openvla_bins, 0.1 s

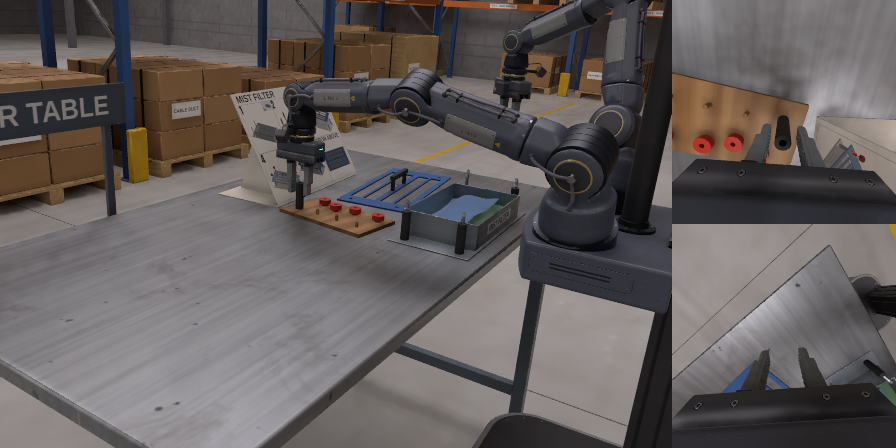R 497 -296 1833, -5 94 33, 39 32 -86, 38. L -89 -86 1541, -5 94 33, -85 -21 49, 34. Base. Camera 491, 5 -94 -33

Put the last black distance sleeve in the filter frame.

128 128 128 128 128 128 88 128 128 128 128 128 128 21 128 128 128
